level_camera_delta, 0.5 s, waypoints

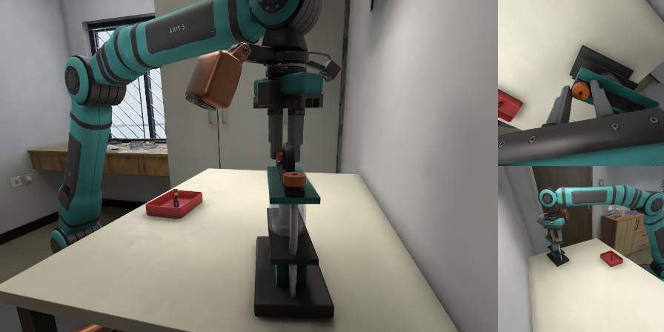R 58 72 419, 0 100 1, 58 1 -81, 31. Camera 1090, 0 22 98, 100 2 0

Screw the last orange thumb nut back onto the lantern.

R500500500500350499500
